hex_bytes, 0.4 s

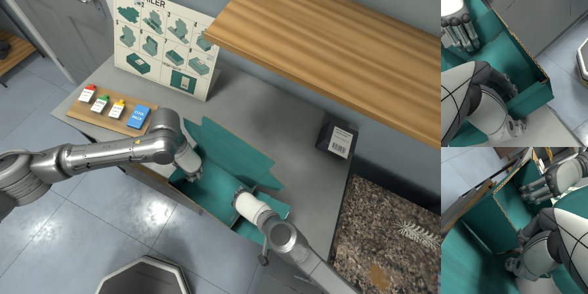R 168 705 113, 23 91 36, -83 -1 56, 0, tips 17 42 134, 25 55 135, 6 57 135, -11 58 131. L -47 710 215, -19 97 12, -80 -23 55, 33, tips 15 -30 133, 25 -78 135, 6 -80 135, -11 -76 131. Base. Camera 738, 11 91 40, 99 -12 0

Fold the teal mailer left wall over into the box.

800800800800800800FFF8008008007F97EE7F980180480C800800800800800800800800800C098067DC8028018297FF7FF81B800801818801800800800
